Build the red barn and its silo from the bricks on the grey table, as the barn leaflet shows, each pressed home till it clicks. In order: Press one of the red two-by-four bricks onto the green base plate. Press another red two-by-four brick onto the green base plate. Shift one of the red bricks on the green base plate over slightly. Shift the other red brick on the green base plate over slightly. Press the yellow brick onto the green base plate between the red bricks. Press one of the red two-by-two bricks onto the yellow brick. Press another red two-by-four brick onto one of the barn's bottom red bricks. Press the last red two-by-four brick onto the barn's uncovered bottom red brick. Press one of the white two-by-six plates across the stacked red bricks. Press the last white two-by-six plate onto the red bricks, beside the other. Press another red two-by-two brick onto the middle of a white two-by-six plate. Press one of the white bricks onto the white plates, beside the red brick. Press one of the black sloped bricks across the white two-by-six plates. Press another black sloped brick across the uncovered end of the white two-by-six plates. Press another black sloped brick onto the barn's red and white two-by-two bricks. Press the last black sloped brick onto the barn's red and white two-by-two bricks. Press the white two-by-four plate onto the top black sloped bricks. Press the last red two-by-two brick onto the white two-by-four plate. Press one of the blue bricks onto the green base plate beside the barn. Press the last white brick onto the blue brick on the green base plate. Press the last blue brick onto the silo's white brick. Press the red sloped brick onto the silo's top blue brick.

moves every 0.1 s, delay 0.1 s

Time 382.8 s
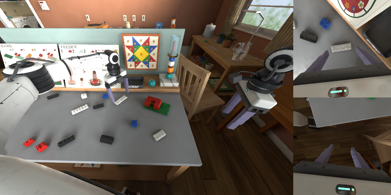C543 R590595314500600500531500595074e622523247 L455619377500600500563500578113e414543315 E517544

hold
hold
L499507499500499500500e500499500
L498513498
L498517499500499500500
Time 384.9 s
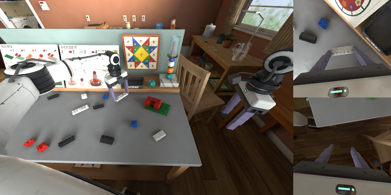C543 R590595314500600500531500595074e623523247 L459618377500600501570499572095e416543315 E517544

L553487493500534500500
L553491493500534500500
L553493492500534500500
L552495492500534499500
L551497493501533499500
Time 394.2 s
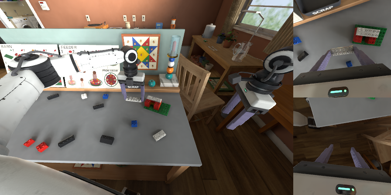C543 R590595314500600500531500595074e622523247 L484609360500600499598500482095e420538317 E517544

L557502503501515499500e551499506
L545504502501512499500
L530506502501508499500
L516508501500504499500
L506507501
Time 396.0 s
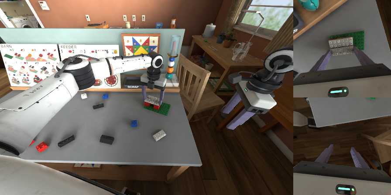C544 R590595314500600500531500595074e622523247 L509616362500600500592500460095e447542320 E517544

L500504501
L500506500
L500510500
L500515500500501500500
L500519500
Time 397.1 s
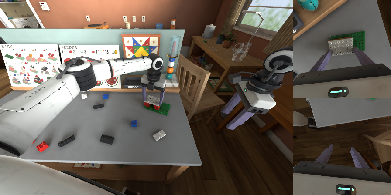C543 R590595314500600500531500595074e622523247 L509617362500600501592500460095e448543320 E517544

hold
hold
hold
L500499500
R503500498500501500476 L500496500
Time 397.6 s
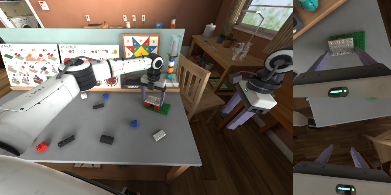C543 R590595314500600500531500595074e622523247 L509617362500600500592500460106e448543320 E517544

R516499490500505500500 L496482500
R530497481500510500500 L488468500e486481502
R541496474500513500500 L465464501
R546496471500515500500 L442469502
R547496470500516500500 L434473502
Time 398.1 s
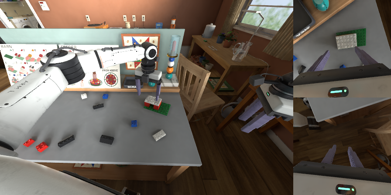C543 R604594305500600500546500589050e627524237 L499604362500600500592500460106e440537320 E517544

R548497470499516500500e511504462 L438475501e449488489
R549499470499517500500e508504464 L444478501e457489488
R548500470499516499500 L450482501e464491487
R543502473500514499500 L462486501e475495490
R537505477500512499500 L474491501500500501500
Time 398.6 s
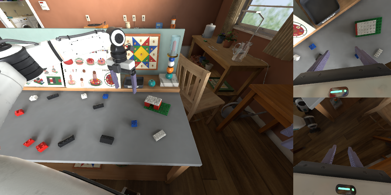C543 R630593289500600500570500571050e634527216 L468592363501600500592499460106e413531314 E517544

R526508484499509500500 L487496501
R516510490499505500500
R507507496500502499500
R502502499500501499500
hold
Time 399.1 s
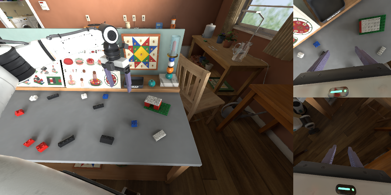C543 R640596283500600500578500562050e634531208 L463591363500600500592500460106e409531312 E517544

hold
hold
B500500503
B500500508
B500500514
B500500520
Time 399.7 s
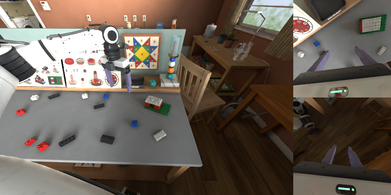C543 R640596283500600500578500562050e634531208 L463591363500600500592500460106e409531312 E517544

L499500500 B500500526
R500500501 B500500532
B500500537
B500500542
R499500500 L499500499 B500500547
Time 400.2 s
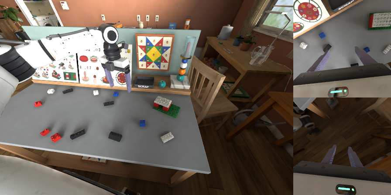C543 R640596283500600500578500562050e634530208 L463591363500600500592500460106e409531312 E517544

B500500552
B500500557
B500500561
R500500501 B500500565
B500500569
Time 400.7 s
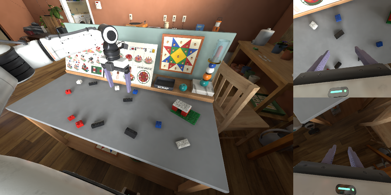C543 R640596283500600500578500562050e634530208 L463591363500600500592500460106e408531312 E517544

B500500572
L499500500 B500500575
B500500578
B500500580
B500500582
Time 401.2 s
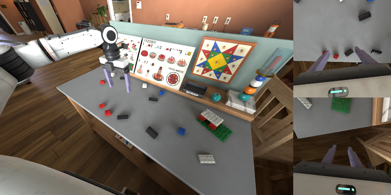C543 R640596284500600500578500562050e634530209 L463591363500600500592500460106e408531312 E517544

B500500583
B500500584
B500500585
B500500586
B500500585
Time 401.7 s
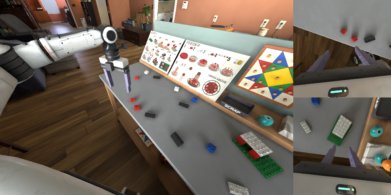C544 R640596283500600500578500562050e634530209 L463591363500600500592500460106e408531312 E517544

B500500584
B500500583
B500500582
B500500580
B500500578
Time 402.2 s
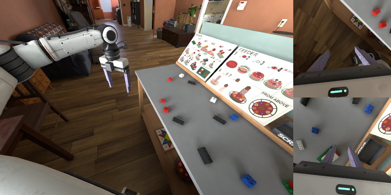C544 R640596283500600500578500562050e634530209 L463591363500600500592500460106e408531312 E517544

B500500576
B500500573
B500500569
B500500565
B500500561
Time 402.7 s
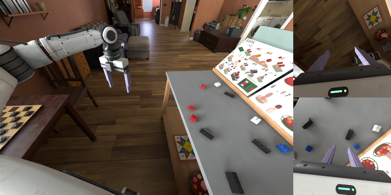C544 R640596283500600500578500562050e634530209 L463591363500600500592500460106e408531312 E517544

B500500557
L501500500 B500500552
B500500548
R500500499 B500500543
B500500537
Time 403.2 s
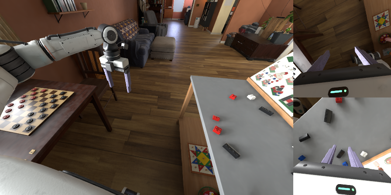C544 R640596283500600500578500562050e634530209 L463591363500600500592500460106e408531312 E517544

B500500532
B500500526
L501500500 B500500521
R501500499 B500500515
L501500500 B500500509
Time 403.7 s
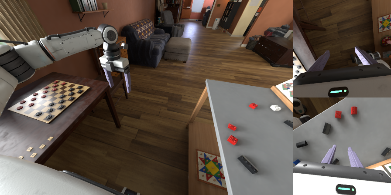C544 R640596283500600500578500562050e635530208 L463591363500600500592500460106e408531312 E517544

B501500503
B506500500
B516500500
B527500500
B537500500
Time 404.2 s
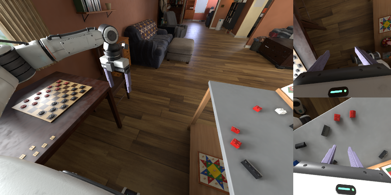C543 R640596283500600500578500562050e635531209 L464590363500600500592500460106e409531313 E517544

B546500500
B553500500
B559500500
B563500500
B566500500
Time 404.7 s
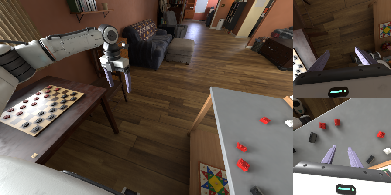C543 R640596283500600500578500562050e635531208 L463591363500600500592500460106e409531312 E517544

B567500499
B566500499
B563500500
R500500499 B559500500
B553500500
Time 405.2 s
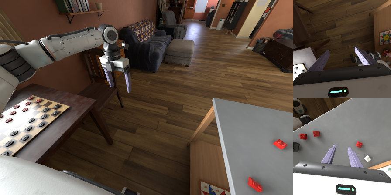C544 R640596283500600500578500562050e634531208 L463591363500600500592500460106e409531312 E517544

B545500500
B537500500
B528500500
B517500500
hold
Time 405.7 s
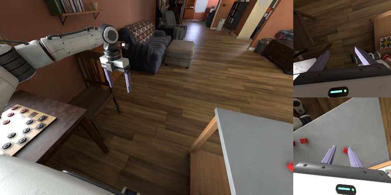C544 R640596283500600500578500562050e634531208 L463591363500600500592500460106e409531312 E517544

hold
hold
hold
hold
hold
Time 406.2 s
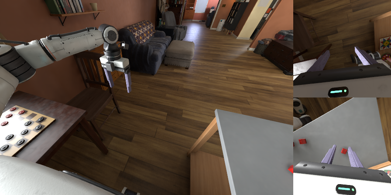C543 R640596283500600500578500562050e634531208 L463591363500600500592500460106e409531312 E517544

hold
E492500
E470500
E437500
E404500
E378500
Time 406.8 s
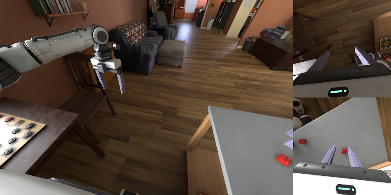C543 R633596297500600500571500570050e636531223 L449591358500600500595500470106e400531302 E511544

E366500
E368500
E385500
E415500
E451500
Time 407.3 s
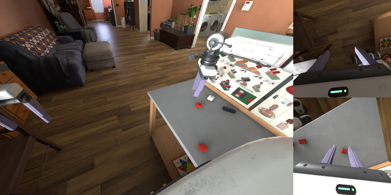C543 R562596365500600500512500599050e611531308 L380591298500600500593500536106e377531223 E473544

hold
hold
hold
hold
hold
hold
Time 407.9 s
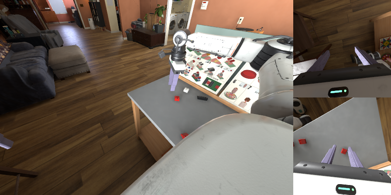C543 R538596373500600500495500600050e596531326 L371591277500600500586500551106e380531202 E463544

R509512504500503500500
R519525508500505500500
R526534510500507500500
R527535511500508500500
R524533509500507500500
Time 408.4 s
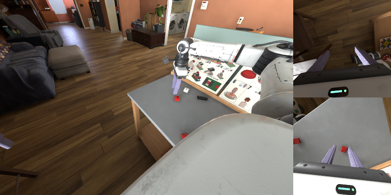C544 R547607377500600500504500600050e599533324 L371591277500600500586500551106e380531202 E463544

R519528508501505500500
R513521506501504500500
R508515504
R504508501500501500500
hold
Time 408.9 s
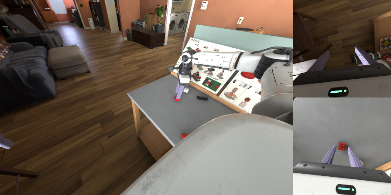C544 R555620380500600500511500599050e600536323 L371591277500600500586500551106e380531202 E463544

R500500500
hold
R500501500
R500506500500502500500
R500512499500504500500
R500514499500504500500
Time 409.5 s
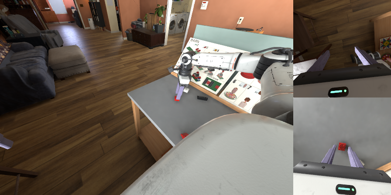C543 R555622380500600500513500599050e600537323 L371591277500600500586500551106e380531202 E463544

R499512500
R500509500500500500500
R500507500
hold
hold
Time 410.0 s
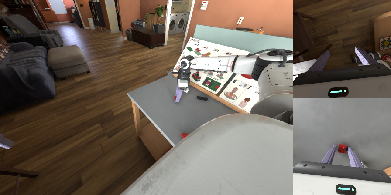C544 R555627380500600500516500599050e599538324 L371591277500600500586500551106e380531202 E463544

R500500500500500500460
R500500500500500500460
R500500500500500500460
hold
R500500500500500500460
R500500500500500500469
R500498500
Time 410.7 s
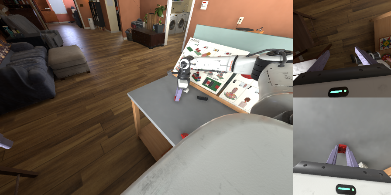C543 R555627380500600500516500599031e599538324 L371591277500600500586500551106e380531202 E463544

R500489500
R500480500
R500480500
R500485500
R500492500
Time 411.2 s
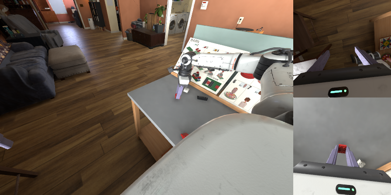C543 R555621380500600500516500599031e600537323 L371591277500600500586500551106e380531202 E463544

hold
hold
hold
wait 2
B500500495
B500500486
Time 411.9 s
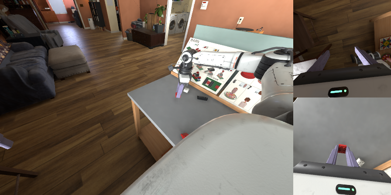C543 R555619380500600500516500599031e601537323 L371591277500600500586500551106e380531202 E463544

B500500476
R501500500 L501500501 B500500467
R501500500 B500500458
R501500500 B500500450
R501500500 L500500501 B500500442
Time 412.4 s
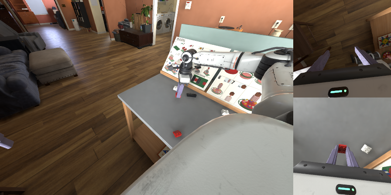C543 R555618380500600500516500599031e599537324 L371591277500600500586500551106e380531200 E463544

R501500500 B500500436
R501500500 L501500501 B500500430
B500500426
B500500423
B500500421
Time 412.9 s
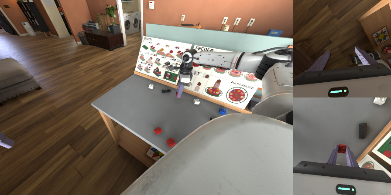C544 R555618380500600500516500599031e598537325 L371591277500600500586500551106e381531199 E463544

B500500419
B500500420
B500500422
B500500425
B500500428
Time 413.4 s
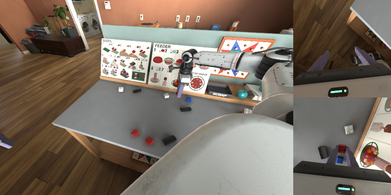C544 R555618380500600500516500599031e598537325 L371591277500600500586500551106e381531199 E463544

B500500433
B500500440
B500500447
B500500455
R499500500 L500500499 B500500463
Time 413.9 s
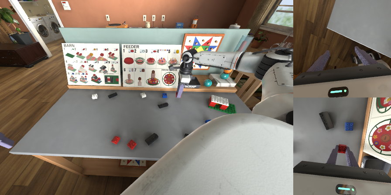C544 R555619380500600500516500599031e599537324 L371591277500600500586500551106e380531201 E463544

L499500499 B500500473
L499500499 B500500482
R499500500 L499500499
hold
hold
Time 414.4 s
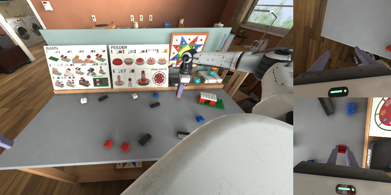C544 R555619380500600500516500599031e601537322 L371591277500600500586500551106e380531203 E463544

hold
hold
R520494500500502500500
R540488499500504500500
R553485499500505501500
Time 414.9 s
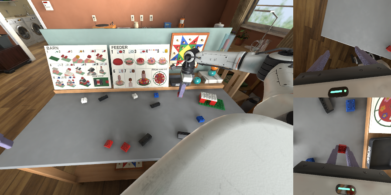C544 R561617380500600500518500598031e603537321 L371591277500600500586500551106e380531202 E463544

R558484499500506500500
R561486499500506499500
R561487499500506499500
R556490499500506499500
R549495499500505499500
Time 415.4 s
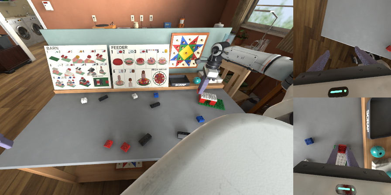C543 R592609379499600500528500596031e614539309 L371591277500600500586500551106e380531203 E463544

R536501500500503499500
R523506500500502499500
R511508500
R503506500
R500504500500500500500
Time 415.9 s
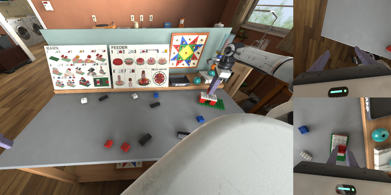C544 R606611379500600500533500594031e617540305 L371591277500600500586500551106e380531202 E463544

hold
hold
hold
R499502500
R500504500
R500504500
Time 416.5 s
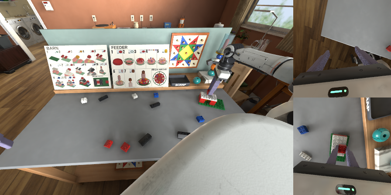C543 R606612379500600500533500594031e617540305 L371591277500600500586500551106e380531203 E463544

R500503500
R500503500
R500504500
R500506500
R500509500
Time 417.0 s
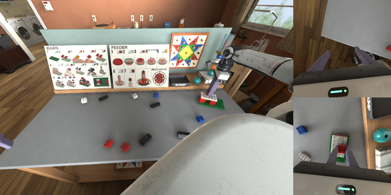C543 R606613379500600500533500594031e617540305 L371591277500600500586500551106e380531203 E463544

R500513500
R500514500
hold
R500515500
hold
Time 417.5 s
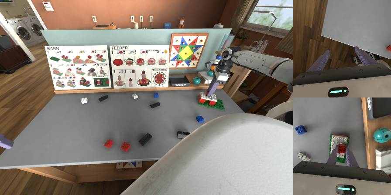C543 R606615380501600501533499594031e617540306 L371591277500600500586500551106e380531203 E463544

hold
R500507500
R500501500499500501511
R500500500
hold
R500500500500500500500
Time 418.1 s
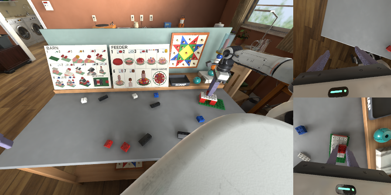C544 R606614379500600500533500594031e617540305 L371591277500600500586500551106e380531203 E463544

hold
hold
R499497500
R498485500e499503498
R491475500500501500500
R464480502500506500500
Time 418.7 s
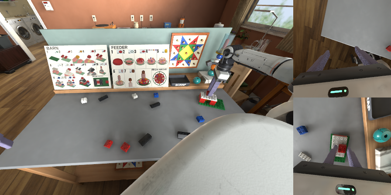C544 R606612379500600500533500594042e617540305 L371591277500600500586500551106e380531202 E463544

R438492504500510500508
R430499504500510500500
R434501503500510500500
R437503503499510500500
R438504503500509501500
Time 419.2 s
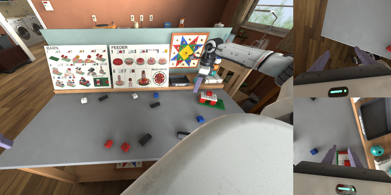C544 R577606381501600500547499588050e610538313 L371591277500600500586500551106e380531203 E463544

R438504503500509501500
R438504503500510501500e468492525
R438505504500510501500e464492526
R439505504500509500500e462493523
R438507503500509500500e459496521
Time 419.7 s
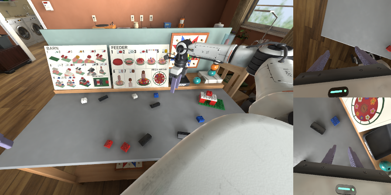C544 R543609382501600500562500578050e594534328 L371591277500600500586500551106e380531203 E463544

R438507504501510501500e455497520
R439507503500510501500
R439507503500509500500
R439509503501509500500
R440510504501509501500
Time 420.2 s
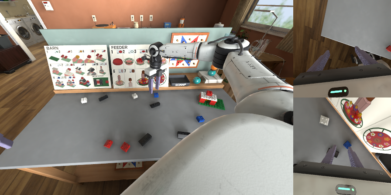C543 R510612384501600499575500566050e567533338 L371591277500600500586500551106e380531203 E463544

R445511503501508501500
R451512503500507500500
R464512502500505500500
R478510501501503501500
R491506502
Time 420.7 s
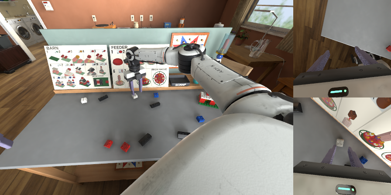C544 R482618385501600499584500555050e538538339 L371591277500600500586500551106e380531203 E463544

hold
hold
hold
R499506502500501500500
R497513503500502500500
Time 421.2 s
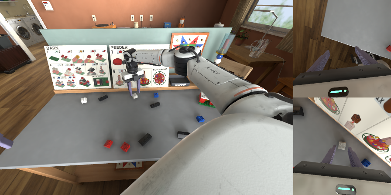C543 R479620386500600500585500553050e536539338 L371591277500600500586500551106e380531203 E463544

R497515501
R499512500
R500509501
R500506501500500500460
R500503500500500500460
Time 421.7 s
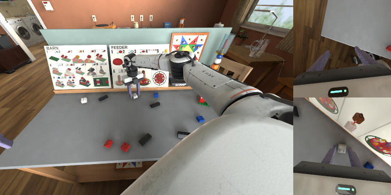C543 R479627386500600500585500552050e533543337 L371591277500600500586500551106e380531203 E463544

R500501499500500500460
R500500500500500500460
R500500500500500500490
R500500500500500500490
R500497500500500500490
